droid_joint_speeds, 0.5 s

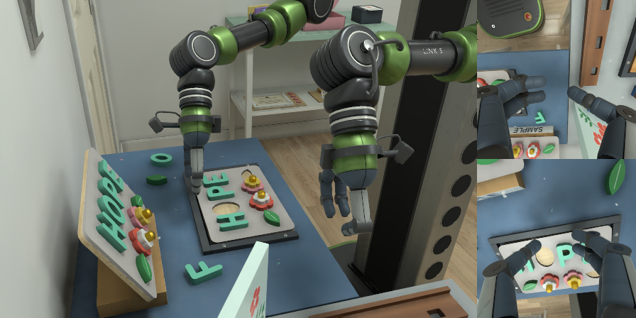R joints -22 7 79 34 -61 115, 505 0 827, 6 -1 -100, -26 -96 -1, 44, tips 0 -31 145, 12 30 146, -12 31 146. L joints 0 -17 112 -38 -83 -107, 375 290 882, 0 0 -100, 30 95 0, 27, tips 0 23 129, 12 -21 131, -12 -21 131. Torso joints 738. Base. Camera 709 667 1268, -35 -79 -50, -91 41 0

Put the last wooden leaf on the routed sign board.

[0.43, 0.17, -0.30, 0.12, -0.11, -0.24, 0.65, 0.000, 0.000, 0.000, 0.000, 0.000, 0.000, 0.000, 0.000, 0.000, 0.00, 0.00, 0.00, 0.00, 0.00, 0.00, 0.78, 0.000, 0.000, 0.000, 0.000, 0.000, 0.000, 0.000, 0.000, 0.000, 0.000, 0.000, 0.000, 0.000]
